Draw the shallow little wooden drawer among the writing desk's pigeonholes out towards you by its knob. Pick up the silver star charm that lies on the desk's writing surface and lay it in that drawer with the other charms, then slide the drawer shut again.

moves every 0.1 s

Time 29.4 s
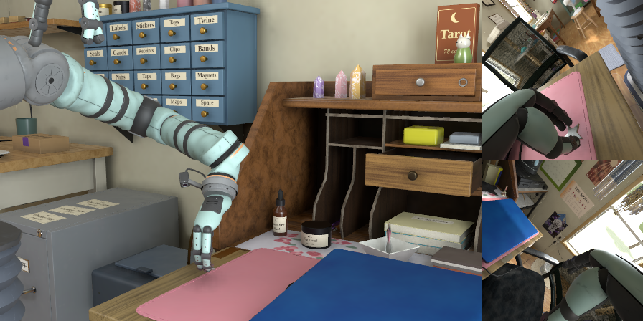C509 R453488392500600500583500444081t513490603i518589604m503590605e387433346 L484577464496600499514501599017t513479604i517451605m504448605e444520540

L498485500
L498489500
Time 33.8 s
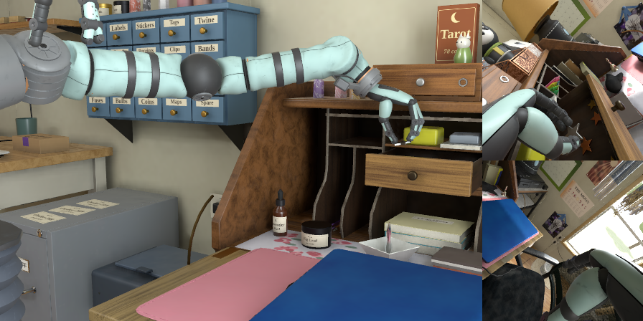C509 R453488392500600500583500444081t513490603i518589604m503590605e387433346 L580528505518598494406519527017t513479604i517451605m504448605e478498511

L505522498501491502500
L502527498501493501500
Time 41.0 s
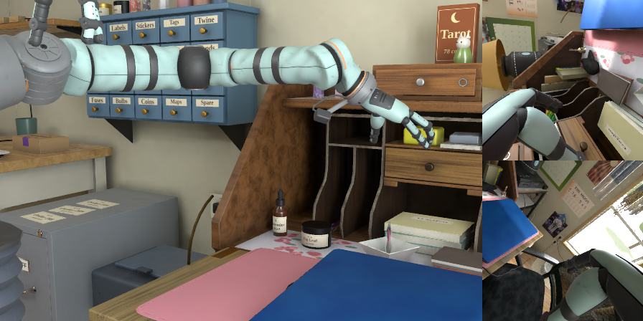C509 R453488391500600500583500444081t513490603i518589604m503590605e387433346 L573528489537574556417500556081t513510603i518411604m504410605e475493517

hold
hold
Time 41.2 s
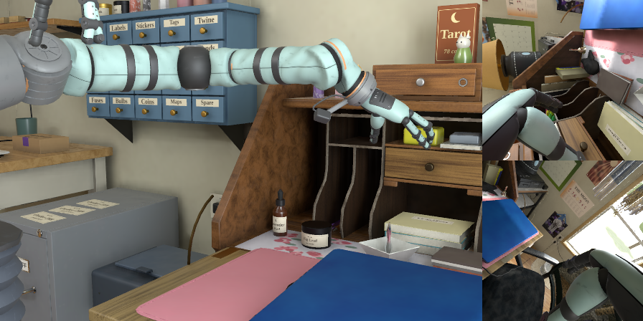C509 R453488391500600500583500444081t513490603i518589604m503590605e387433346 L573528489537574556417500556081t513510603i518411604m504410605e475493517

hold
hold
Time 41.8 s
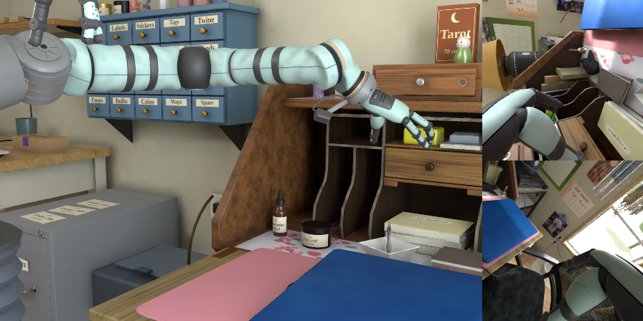C509 R453488391500600500583500444081t513490603i518589604m503590605e387433346 L573528489537574556417500556081t513510603i518411604m504410605e475493517

hold
hold
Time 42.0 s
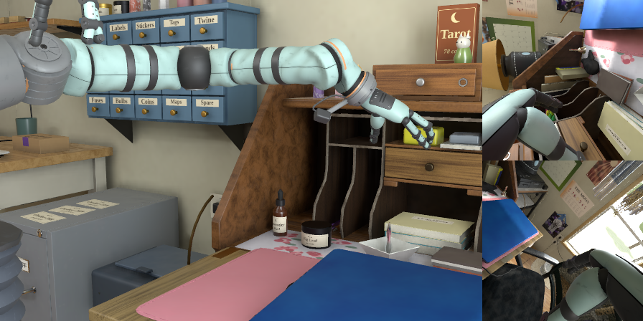C509 R453488391500600500583500444081t513490603i518589604m503590605e387433346 L573528489537574556417500556081t513510603i518411604m504410605e475493517

done
